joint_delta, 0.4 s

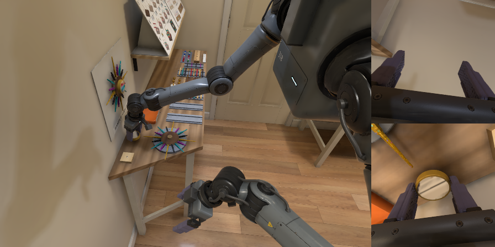R joints 29 2 -12 49 -3 -67 35, 610 -219 34, 19 -8 -98, 38 92 0, 57. L joints -18 46 -44 130 31 -63 31, 331 210 156, 56 0 -83, 0 100 0, 94. Torso joints 669. Base. Camera 305 520 794, 5 -74 -67, -100 -9 3

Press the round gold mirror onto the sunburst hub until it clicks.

R329529503780503392507490 L500500501500499500501500 B500500500
